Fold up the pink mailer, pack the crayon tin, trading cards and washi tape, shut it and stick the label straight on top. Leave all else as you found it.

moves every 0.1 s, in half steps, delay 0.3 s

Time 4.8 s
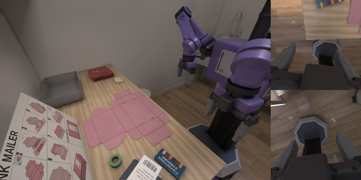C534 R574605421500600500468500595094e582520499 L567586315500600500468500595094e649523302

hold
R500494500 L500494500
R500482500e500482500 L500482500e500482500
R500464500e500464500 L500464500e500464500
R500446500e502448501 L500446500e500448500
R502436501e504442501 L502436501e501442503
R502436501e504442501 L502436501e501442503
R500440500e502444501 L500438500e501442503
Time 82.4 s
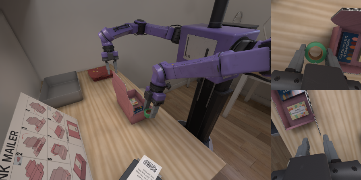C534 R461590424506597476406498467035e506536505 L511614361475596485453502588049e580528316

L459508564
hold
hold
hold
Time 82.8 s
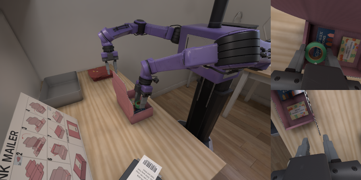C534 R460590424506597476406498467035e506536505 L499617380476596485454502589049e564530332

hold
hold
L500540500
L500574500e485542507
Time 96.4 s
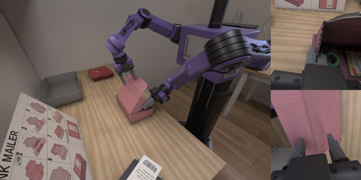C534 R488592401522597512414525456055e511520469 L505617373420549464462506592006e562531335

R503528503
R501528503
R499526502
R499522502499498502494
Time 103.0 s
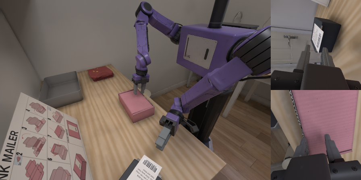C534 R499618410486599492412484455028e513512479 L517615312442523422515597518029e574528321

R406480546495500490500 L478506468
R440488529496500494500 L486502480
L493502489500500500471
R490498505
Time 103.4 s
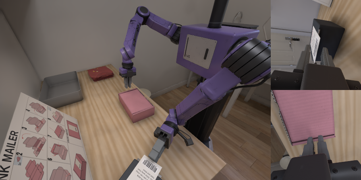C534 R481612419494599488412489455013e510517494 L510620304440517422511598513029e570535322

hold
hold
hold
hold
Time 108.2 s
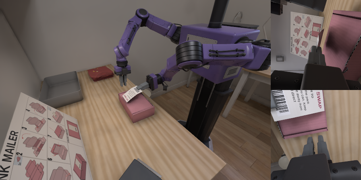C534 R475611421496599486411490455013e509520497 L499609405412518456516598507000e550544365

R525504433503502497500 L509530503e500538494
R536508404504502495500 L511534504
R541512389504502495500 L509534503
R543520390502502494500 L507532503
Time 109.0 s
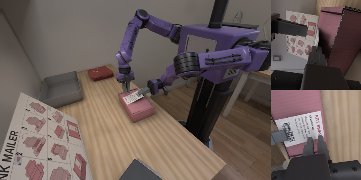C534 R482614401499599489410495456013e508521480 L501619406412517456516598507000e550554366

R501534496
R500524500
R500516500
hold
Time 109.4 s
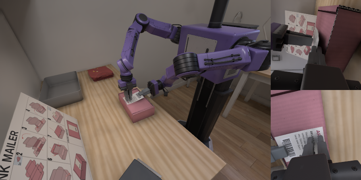C534 R485621395501599490410496456013e507526471 L501620406412518456516598507000e550555367

hold
hold
L500498500500500500510
L502496501500500500508
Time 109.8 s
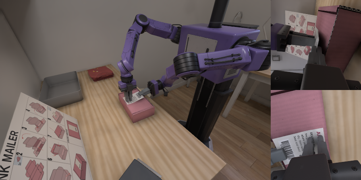C534 R485623395500599489410496456013e507527471 L501620406412517456516598507000e550555367

L511496506
L521498512
L532496516e501516503
R500508500 L537494514500500500507
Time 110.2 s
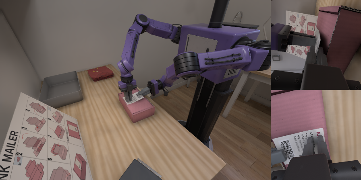C534 R485623395500599490410496456013e507527471 L501620406412517456516598507006e550555367

R506498502 L545494487
R512488507 L551496455500498500508
R532488516 L562496414
R547492522e504478517 L575498385e504440455
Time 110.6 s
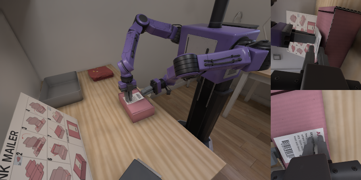C534 R485623395500599490410496456012e507527471 L506619408412517456516598507013e550556367

R547506522 L579496363e505412470
R533516514 L575494355e508408473
R514520509 L562492367e510420491
R505516504 L548494388e509436493
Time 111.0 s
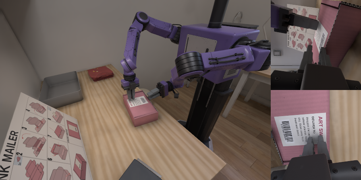C534 R490621398500599489410496456013e508524473 L516618395411517457516598507019e550553361

R507502505 L531496428
R516490508 L515498461
R534488517
R548490524
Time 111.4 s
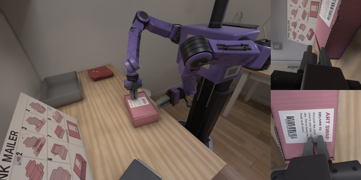C534 R493623399500599489410495456012e508523474 L527617375412517457516598507019e552539358

R547504524
R532516516 L502500501500500500500
R515522506
R504522501
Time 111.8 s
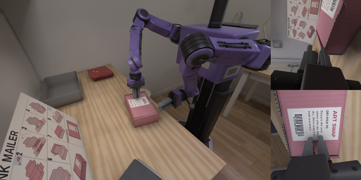C534 R498622402500599489410495456013e509520476 L528617372412518456516598507019e552537358

R502518501
hold
hold
hold
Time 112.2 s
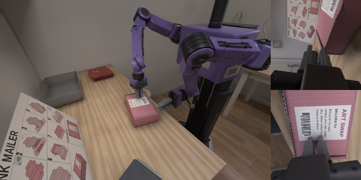C534 R501623403500599489410495456013e509519476 L528617372412517456516598507019e552537358

hold
L496500499
L494500498
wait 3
R502502501
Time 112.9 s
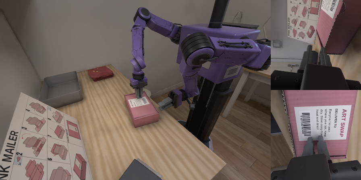C534 R501623403500599489410495456013e510519476 L528617372412517456516598507019e552537358

R508488495499504497500
R534486461499518497500e512486468
R557488427498532499500e524482430 L500500500
R558502430498530499500
R538516455
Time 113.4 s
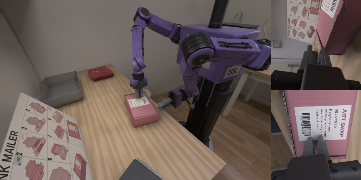C534 R501623403500599490410496457013e510519476 L527617372412518456516598507019e552537357

R514522484
R501522498
R499518502
hold
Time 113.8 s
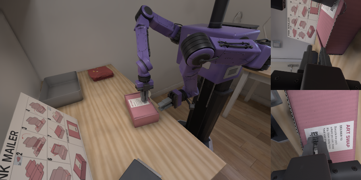C534 R509623393499599489405496470013e513517466 L528617372412518456516598507019e552537357

hold
hold
hold
R499490508500500500503 L501488479
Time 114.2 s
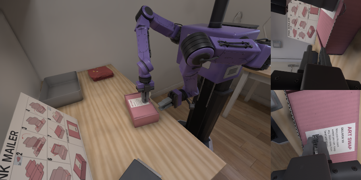C534 R509623393499599488404495471013e513517465 L528617372412517456516598507019e552537357

R496460518500502500521 L506478455501502498503
R486430550503510499500 L505472423502506494500
R474410582504518500523e517442592 L500474404503510491504
R464412619509528499500e521442617 L492484390505516487500
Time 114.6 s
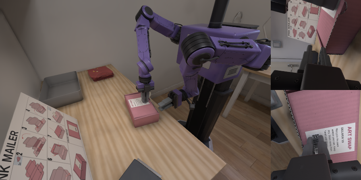C534 R509623393499599489404496471030e513517465 L528616371412518456516598507019e552536357

R456420640509532499523e527448628 L482496387506520483500
R450426650511534498500e536456633 L479502396506520483500
R450432650511534498514e541466631 L481504414506516485537
R458438636511532498500e543478614 L491502445504510489500
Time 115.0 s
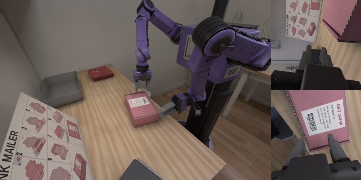C534 R505609406498600491402496482071e516508477 L527613355410523462521597508023e558525349

R466450613509526499500e539484591 L496500471503504493540
R479468573507516498500
R490484539504508500500
L500502500500500500500
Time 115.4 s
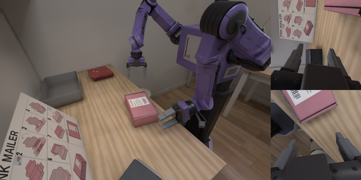C534 R497598430497600497400497500094e522502499 L524613342409530471529595508075e563514350

hold
L500500500
hold
hold
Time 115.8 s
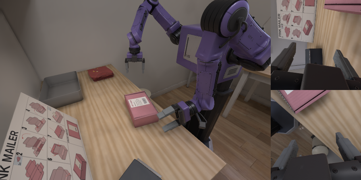C534 R496595437497600499400498505094e525501506 L524613341410532471530595509093e563513351

L500500500
hold
hold
hold
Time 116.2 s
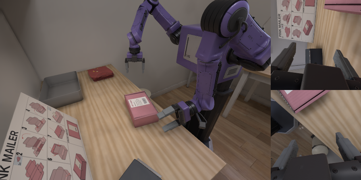C534 R496595437497600499400497505094e525501506 L524613341410531471530595509093e563513351

hold
L502500501
hold
L502500501
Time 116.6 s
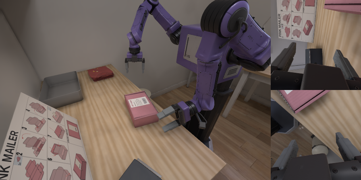C534 R496595437497600499400497505094e525501506 L524613341410531471530595509093e563513351

hold
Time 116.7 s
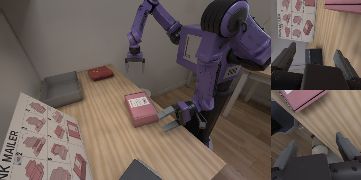C534 R496595437497600499400497505094e525501506 L524613341410531471530595509093e563513351

hold
hold
hold
hold
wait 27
done
